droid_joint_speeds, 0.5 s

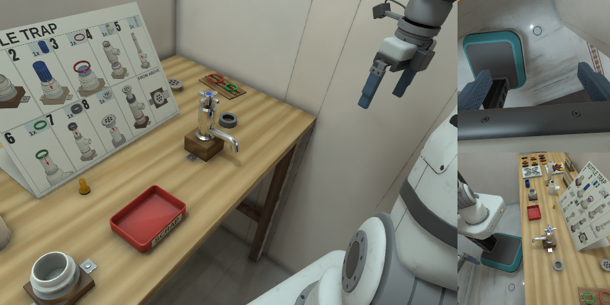R joints 51 11 113 0 56 -51, 335 -343 1038, 0 0 -100, 0 -100 0, 110. Torso joints 482. Camera 51 268 1332, 59 -47 -65, -53 -84 12

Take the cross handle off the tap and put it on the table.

[-0.13, -0.03, 0.04, 0.00, -0.01, 0.06, 0.44, 0.000]
